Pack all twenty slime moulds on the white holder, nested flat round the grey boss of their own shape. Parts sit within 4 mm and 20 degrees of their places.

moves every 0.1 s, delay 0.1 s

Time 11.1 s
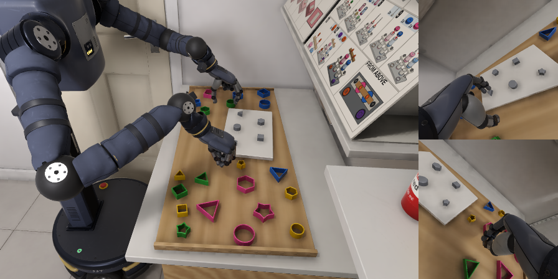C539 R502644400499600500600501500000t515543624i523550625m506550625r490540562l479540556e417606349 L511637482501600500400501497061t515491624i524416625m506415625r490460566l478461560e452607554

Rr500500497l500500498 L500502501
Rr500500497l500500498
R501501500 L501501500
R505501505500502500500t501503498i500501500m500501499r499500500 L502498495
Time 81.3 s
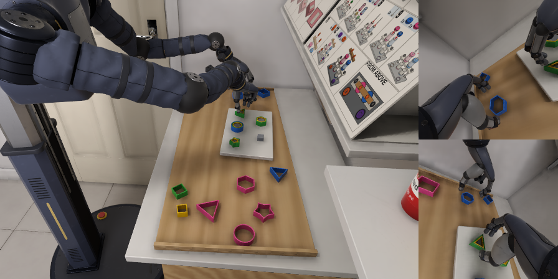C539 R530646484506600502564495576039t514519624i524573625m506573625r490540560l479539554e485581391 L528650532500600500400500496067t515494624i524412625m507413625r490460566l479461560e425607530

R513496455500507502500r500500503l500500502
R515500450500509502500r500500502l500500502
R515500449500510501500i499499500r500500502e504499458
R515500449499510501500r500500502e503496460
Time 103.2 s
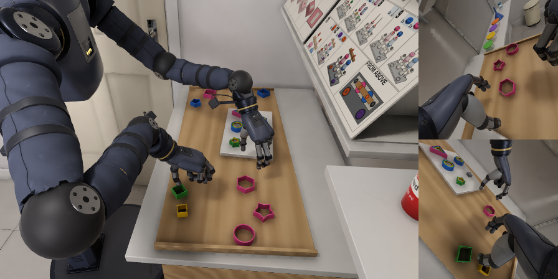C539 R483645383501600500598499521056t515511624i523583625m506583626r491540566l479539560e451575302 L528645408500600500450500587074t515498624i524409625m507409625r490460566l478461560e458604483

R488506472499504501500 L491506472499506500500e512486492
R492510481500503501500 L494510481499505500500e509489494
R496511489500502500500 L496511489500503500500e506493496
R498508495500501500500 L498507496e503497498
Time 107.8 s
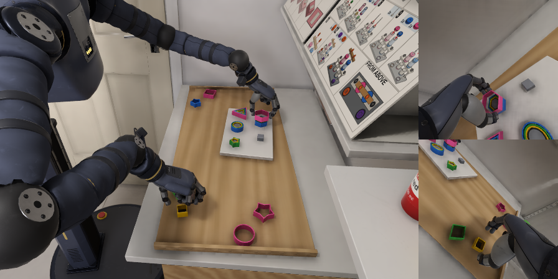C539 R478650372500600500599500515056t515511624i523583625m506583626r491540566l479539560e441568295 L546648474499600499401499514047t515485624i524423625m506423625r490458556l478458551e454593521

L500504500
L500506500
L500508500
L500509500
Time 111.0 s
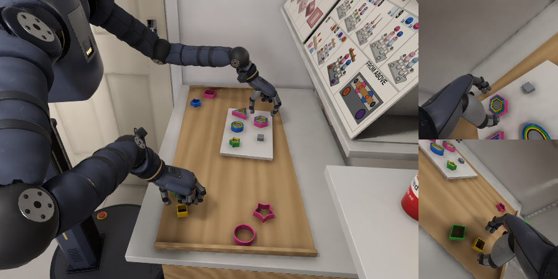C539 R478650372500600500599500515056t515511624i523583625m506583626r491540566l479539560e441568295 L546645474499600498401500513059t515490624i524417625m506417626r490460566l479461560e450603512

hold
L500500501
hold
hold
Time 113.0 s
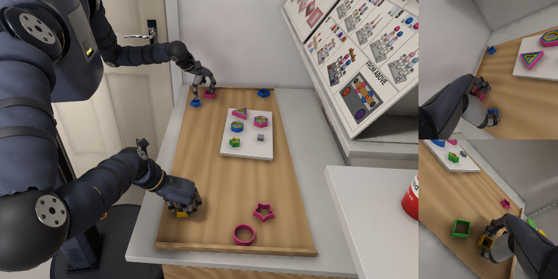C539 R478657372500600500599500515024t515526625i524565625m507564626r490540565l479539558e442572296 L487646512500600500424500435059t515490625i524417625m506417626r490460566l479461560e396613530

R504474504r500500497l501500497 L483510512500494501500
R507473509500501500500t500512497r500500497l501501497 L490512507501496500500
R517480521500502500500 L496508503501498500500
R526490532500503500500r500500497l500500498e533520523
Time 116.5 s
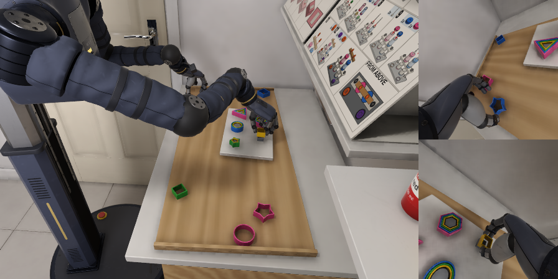C539 R542650450501600501599499488023t516526624i523565625m507564626r490542556l478542551e484588379 L482650516500600500429500430059t515490625i524417625m506417626r490460566l479461560e390612530

R500505500
R500505500
R500506500
R500507500
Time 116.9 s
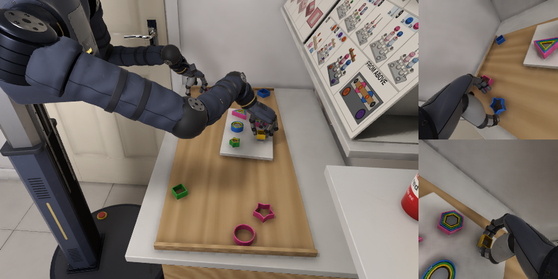C539 R543652449501600501599499489023t516526624i523565625m507564626r490542556l478542551e483589379 L482650516500600500429500430059t515490625i524417625m506417626r490460566l479461560e390612530

R500506500
R500505500
R500504500
hold
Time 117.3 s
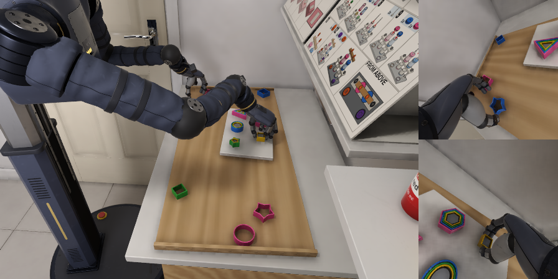C539 R543655450501600501599499489023t516526624i523565625m507564625r490542556l478542551e483590380 L482650515500600500429500430059t515490625i524417625m506417626r490460566l479461560e390612530

hold
Rt501506499i500497499m499496499 L500509500t500495500i500505500m500505500
R500500500t500499500i500499500m500499500 L500518500
Rt500499500i500502500m500502500 L500520500i500505500m500505500
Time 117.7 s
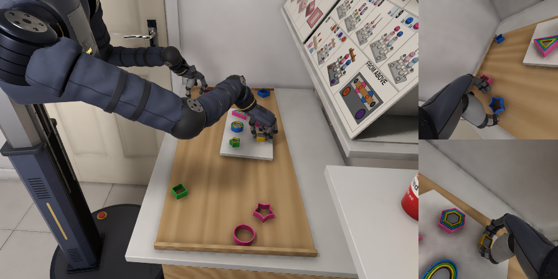C539 R543655450501600501599499489024t516525624i524565625m506564626r490542556l478542551e483590380 L482652515500600500429500430054t515488625i524419625m506419626r490460566l479461560e390613529

R500498500t500498500i500503500m500503500 L500517500t500496500i500505500m500506500
R500491499t500497500i500504500m500504500e504494496 L500510500t500496500i500505500m500506500
R499483498t500493500i500508500m500510500r500499502l500499501 Lt500496500i500505500m500506500
R493479493500499500500t500487500i500514500m500516500r500497503l501498505 L499500499t500496500i500505500m500506500
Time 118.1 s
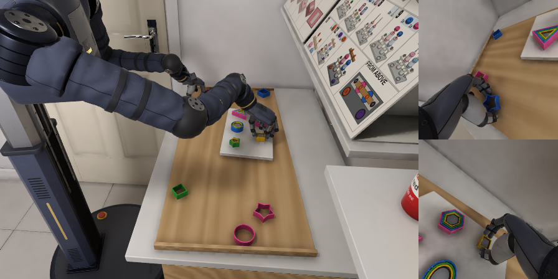C539 R543652449501600501599499489031t516522624i524569625m507568626r490542556l478542551e483589379 L482658516500600500429500430042t515483625i524426625m506426626r490460566l479461560e388614528

R485480487500497501500t500490500m500513500r500498506l500499504 Lt500496500i500505500m500506500
R476488478500494501500l501498504 Lt500495500i500505500m500506500
R468496471500492500500r500500503l501499504e497503455 Lt500495500i500505500m500506500
R463500467500491500500i500501500r500500502l501499504e494502451 Lt500500499i500503500m500501500
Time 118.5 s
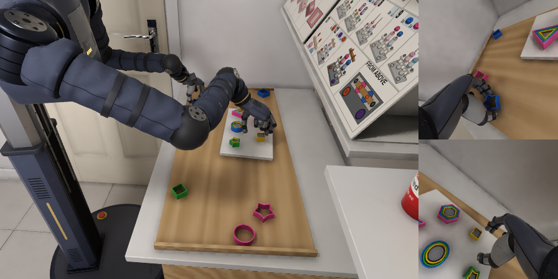C539 R532645440501600501600499497056t515511624i524582625m507583626r490540562l479539556e484589363 L482658515500600500429500430032t515479625i524431626m506433626r490460566l479461560e388614527

R462501466500489501500r500500502e490501450 Lt500495499m500502499
R461501465499488501500r500500502e487499451 Lt501490498i499503499m500503498r500499498l500499498
R461501465499487501500r500500502e486496452 L500498500t501486498i499505499m500505498r500500497l501500497
R460501465500487501500r500500502l500500501e483494453 L500490500t501488498r500500497l501499497
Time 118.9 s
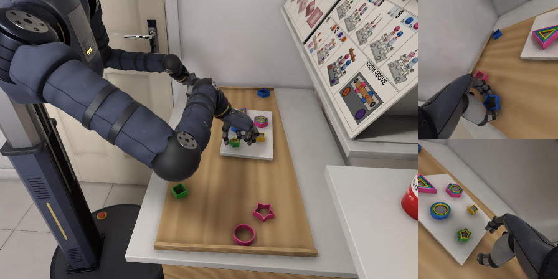C539 R515645425501600501599499515056t515511624i524582625m507583626r490540565l479539559e479588341 L482658515500600500429500430030t515478624i524432626m506434625r490459564l479460558e388614527

R461501465500487501500e480492454 L501480500t501488498i499507498m500507498r500500497l501499497
R461501465499487501500e478489455 L503473495500502500500r500500497
R461501465499487501500e476487457 L506472488500506500500r500500497l500500498
R462500466500487500500e473485458 L513481474500512500500r500500497l500500498
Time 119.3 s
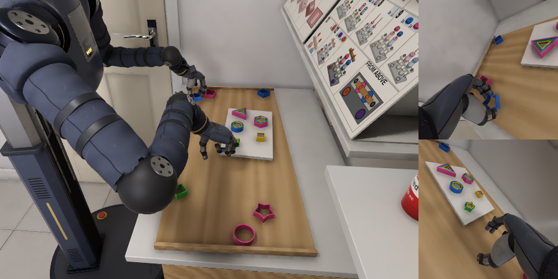C539 R498645410501600500594499534056t515511624i524582625m507583626r490540566l479539560e469584321 L483647513500600500426500433030t515478624i524433625m506435625r490460560l479460555e391613529

R462501467500488501500e471483460 L520491462500519501500
R465501468500490501500e471482465 L522496457500524500500r500499498l500499498
R469501471500491500500 L522499457499526500500
R473503476500493500500 L521500459499526500500
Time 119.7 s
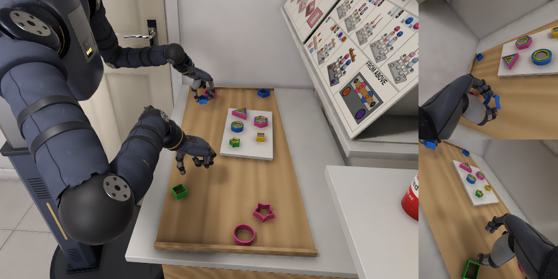C539 R482645396501600500587499549056t515511624i524582625m507583626r490540566l479539560e456576305 L492645495500600500408500462030t515478624i524433625m506435625r490459558l479459552e402615527

R478506481500495501500 L520500462499526500500r499499498l500499498e524498500
R485510487500496501500 L519500463499526500500e524496501
R491512492 L519500463499526499500
R497508496500499500500 L519500463499527499500
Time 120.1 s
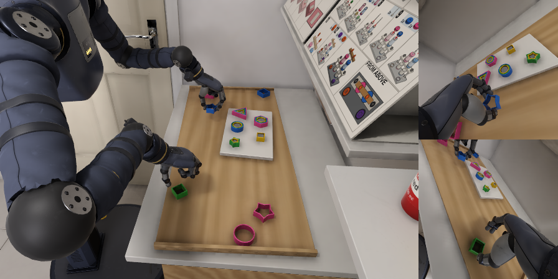C539 R475649389500600500584500554056t515511624i524582625m507583626r490540566l479539560e449573300 L501645478500600500400500501030t515478624i524433625m506435625r490458556l478458551e414614526

L519500463499527500500
L519500462499526500500
L520501461499526500500
L520500461499525500500
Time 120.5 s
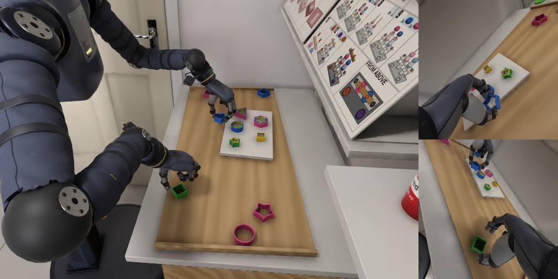C539 R475650389500600500584500554056t515511624i524582625m507583626r490540566l479539560e448573299 L508645463500600500407499536030t515478624i524433625m506435625r490458556l478458551e424612524

L520500461499523499500
L518501465499519499500
L514503471500515500500
L510506479500510500500
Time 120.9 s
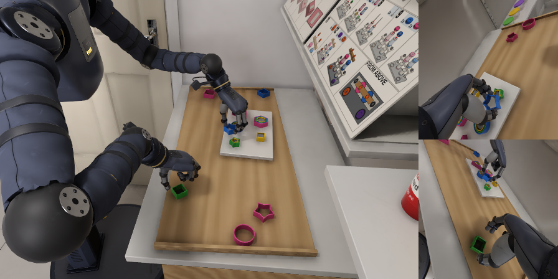C539 R475650389500600500584500554056t515511624i524582625m507583626r490540566l479539560e448573299 L517646445500600501425499566030t515478624i524433625m506435625r490458556l478458551e441609514

L507507487499506500500
L503505494499503500500
hold
hold
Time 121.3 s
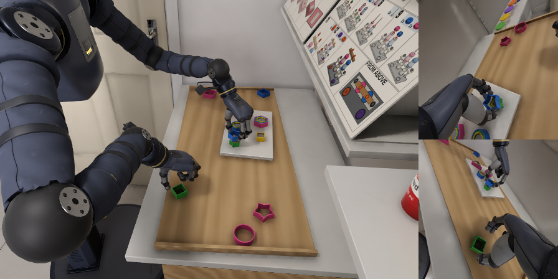C539 R475650389500600500584500554056t515511624i524582625m507583626r490540566l479539560e448573299 L519648442500600500429500570030t515478624i524433625m506435625r490458556l478458551e443609511

hold
L501500499499498500500
L502501498499495501500
L501503499
L500504500
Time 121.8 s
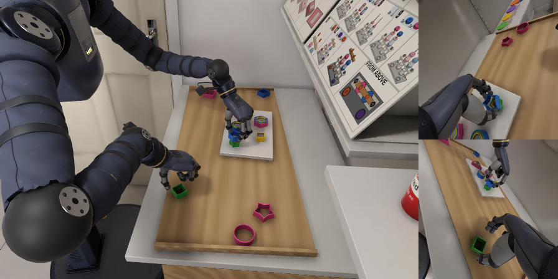C539 R475650389500600500584500554056t515511624i524582625m507583626r490540566l479539560e448573299 L519648441499600499426500567030t515478624i524433625m506435625r490458556l478458551e443610510

L500504501
L500504500
L499506500
L499508500
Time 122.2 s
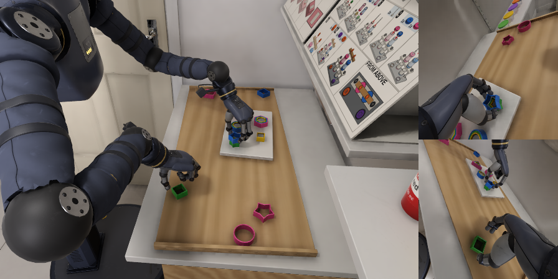C539 R475650389500600500584500554056t515511624i524582625m507583626r490540566l479539560e448573299 L519650441499600499426500567030t515478624i524433625m506435625r490458556l478458551e442610510

L500509500
L500508500
L500506500
L500504500
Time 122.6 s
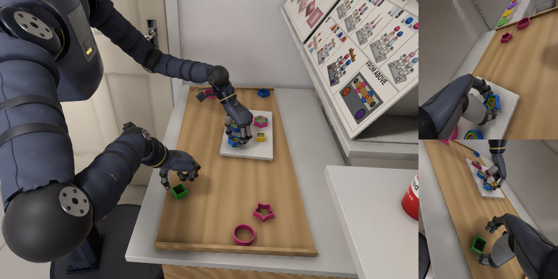C539 R475650389500600500584500554056t515511624i524582625m507583626r490540566l479539560e448573299 L519653441499600499426500567030t515478624i524433625m506435625r490458556l478458551e442611510

L500502500
hold
hold
R500509500t500505500i500495500m500495500 Lt500494499i499503499m500503499r500499500
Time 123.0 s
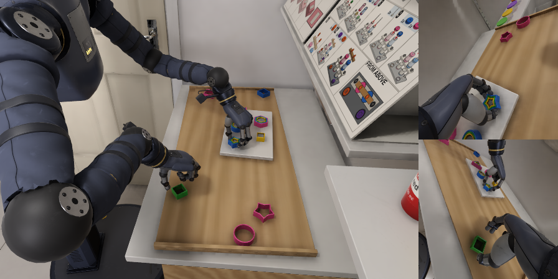C539 R475650389500600500584500554056t515511624i524582625m507583626r490540566l479539560e448573299 L519654441499600499426500567030t515478624i524433625m506435625r490458556l478458551e442611509

R500518500 L500499500t500501500i500501500m500501500r500500499
R500520501t500505500i500495500m500494500 Lt500502500i500499500m500498500r500501500
R499517500t499504500i500495500m500494499 L500498501t500502500i500497500m500497500r500501500
R499510500t499504500i500495500m500494500 L500491501t500503500i500496500m500496500
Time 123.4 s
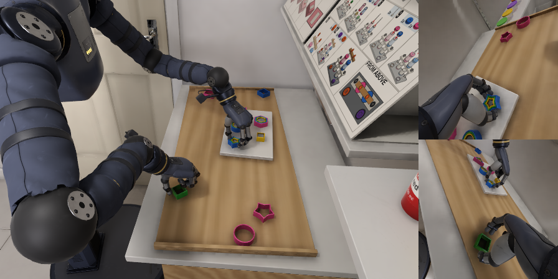C539 R475658389500600500584500554044t515516624i524576625m507576626r490540566l479539560e448577301 L519654441499600499426500567034t515481625i524431625m506433626r490459556l478458550e442611509

Rt500504500i500495500m500494500 L501482502t500507500i500491500m500489500r500501502l500501501
Rt500504500i500495500m500495500 L504479509500497500500t500513500i500485500m500482500r500501506l500501503
Rt500504500i500495500m500494500 L507481518500495500500t500509500r500501505l501502506
Rt500504500i500495500m500495500 L512489531500491501500l500501504
